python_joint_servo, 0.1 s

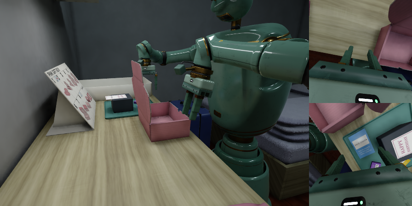R joints 83 57 -63 117 129 -117 20, 463 -239 131, 2 16 -99, 97 -23 -2, 100. L joints 100 58 -82 138 116 -113 116, 418 216 140, 25 0 -97, 1 -100 1, 44. Torso joints 241. Base. Camera 673 726 355, -25 -92 -30, -96 26 -1
right.servo_j([1.456, 1.003, -1.106, 2.042, 2.254, -2.045, 0.354])
right.gripper.move(0.100)
left.servo_j([1.741, 1.020, -1.427, 2.400, 2.032, -1.965, 2.022])
left.gripper.move(0.044)
torso.move(0.241)
base.move(0.000, 0.000, 0.000)

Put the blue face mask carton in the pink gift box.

right.servo_j([1.434, 0.967, -1.097, 1.993, 2.269, -2.090, 0.169])
